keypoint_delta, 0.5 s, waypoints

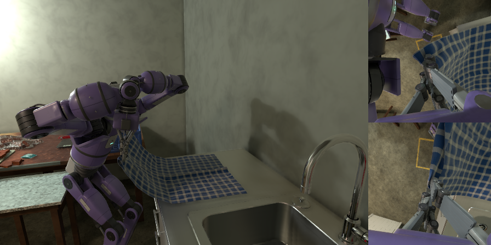R -242 334 806, -17 99 -4, 96 17 20, 0. L -307 333 1119, -17 98 -5, 96 18 20, 0. Camera 1463, -1 26 97, 100 2 0

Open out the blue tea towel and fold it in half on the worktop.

R569480513519503505520500505 L581481517498501501498501501
